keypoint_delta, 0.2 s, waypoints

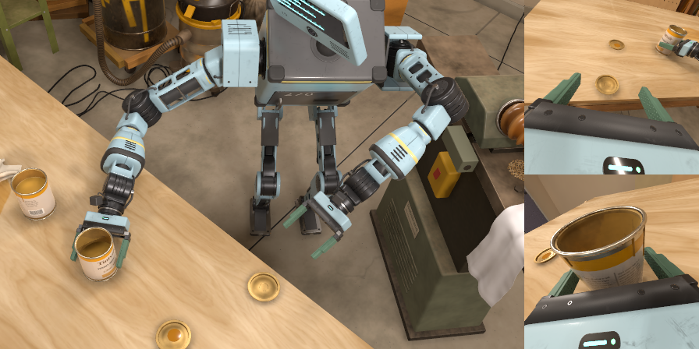R -340 1287 745, -13 25 -96, -99 0 14, 110. L 186 1191 772, -72 44 -54, -60 2 80, 104. Camera 1402, 5 77 63, 100 -7 0

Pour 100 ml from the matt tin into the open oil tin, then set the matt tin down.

R502495518505501499496501501 L500500500
